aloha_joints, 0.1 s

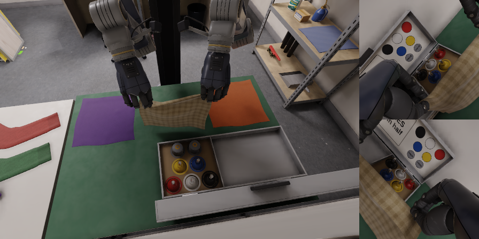R joints -25 42 25 95 -7 -97 -19, 562 -119 222, 1 0 -100, 96 28 1, 0, tips 19 52 120, 23 56 127, 8 51 126, -12 47 122, -28 49 109. L joints 13 48 -40 91 24 -89 16, 571 65 220, 2 -1 -100, -95 31 -2, 0, tips 16 -32 123, 20 -46 124, 3 -46 125, -12 -47 122, -27 -49 110. Torso joints 598. Base. Camera 904 -60 638, -53 7 -84, 14 99 -1
[0.233, 0.845, -0.691, 1.585, 0.417, -1.557, 0.287, 0.00, 0.016, -0.032, 0.123, 0.020, -0.046, 0.124, 0.003, -0.046, 0.125, -0.012, -0.047, 0.122, -0.027, -0.049, 0.110, -0.438, 0.737, 0.435, 1.660, -0.130, -1.695, -0.332, 0.00, 0.019, 0.052, 0.120, 0.023, 0.056, 0.127, 0.008, 0.051, 0.126, -0.012, 0.047, 0.122, -0.028, 0.049, 0.109, 0.598, 0.000, 0.000, 0.000]

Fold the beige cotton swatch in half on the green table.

[0.233, 0.826, -0.698, 1.586, 0.409, -1.550, 0.289, 0.01, 0.018, -0.050, 0.117, 0.019, -0.035, 0.119, 0.005, -0.041, 0.122, -0.012, -0.047, 0.122, -0.027, -0.049, 0.110, -0.457, 0.721, 0.456, 1.662, -0.142, -1.687, -0.342, 0.00, 0.021, 0.080, 0.100, 0.019, 0.027, 0.112, 0.005, 0.039, 0.119, -0.012, 0.047, 0.122, -0.028, 0.049, 0.109, 0.597, 0.000, 0.000, 0.000]
